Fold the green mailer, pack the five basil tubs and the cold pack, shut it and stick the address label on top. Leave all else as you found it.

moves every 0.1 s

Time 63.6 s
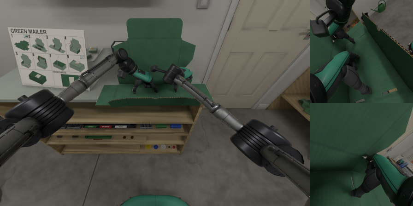C546 R535598383519594530549465580068t514488622i515599625m506543574r490540566l479539560e569575285 L488603369500600502400500491073t514513622i515392623m506456574r490459566l478461560e432557295 E500539

L500507501
L501503500
L499498500t501498500
R502522503 L500498502
Rm500501500 Lt497502500i498499499
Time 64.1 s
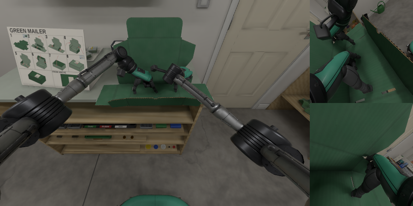C546 R535598383519594530548465580069t514487622i516599625m506543574r490540566l479539560e569575284 L488601367500600500400500492069t519508622i520393624m506456574r490459566l478461560e430557294 E500539

Lt497504501i496500500
Lt497503501i496500500
hold
Lt499500500i499500500
Rm500500501 L500504504
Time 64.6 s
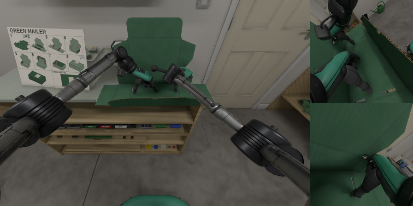C546 R535598383519594530548465580069t513487622i516599625m506544574r490540566l479539560e569575284 L488601367500600500400500492072t515512623i515395624m506456574r490459566l478461560e431557294 E500539

L500505506
L500506506
L500505505
L500504504
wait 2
L499502503
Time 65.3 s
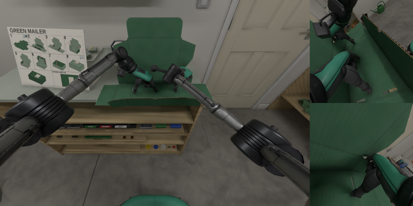C546 R535598383519594530548465580069t513487622i516599625m506543574r490540566l479539560e569575284 L488602368500600500400500492072t515512623i515394624m506456574r490459566l478461560e432557294 E500539

L495494500500499500500
L489483497500498500500
L481470496499498500500
L474461497499498500500
L470461499499495500500
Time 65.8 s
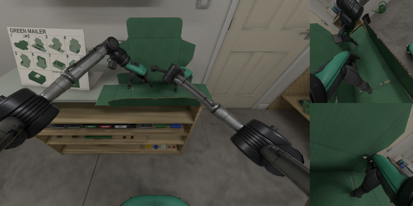C546 R535598383519594530548465580069t513487622i516599625m506543574r490540566l479539560e569575284 L480590365500600501401500489072t515512623i515394624m506456574r490459566l478461560e422555292 E500539

Ri501492502 L470467500499491500500e473487493
L471475499499485500500
L472482497499479500500
R502522503i501492502 L472488496499476500500
L474488496499476500500
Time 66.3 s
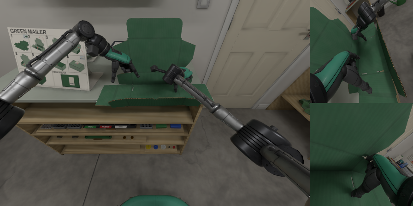C546 R535598383519594530548465580069t513487622i515599625m506543574r490540566l479539560e569575284 L465576362500600501408500460072t515512623i515394624m506456574r490459566l478461560e406552285 E500539

Rm499501500 L479491497499480500500
L485494499499485500500
L492498502500492500500
hold
Rm500500501 L500503505499500500500
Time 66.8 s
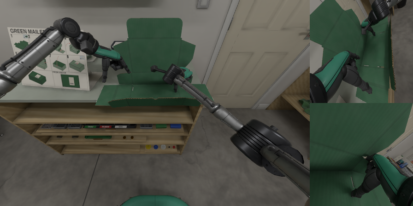C546 R535598383519594530549465580069t514487622i516599625m506544574r490540566l479539560e569575284 L458572360500600501420500440072t515512623i515394624m506456574r490459566l478461560e398551280 E500539

Ri500492502
hold
L500503504
hold
Rm501501501
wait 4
Ri502491502
hold
Rm499501501
L500503503t500497501i500502501
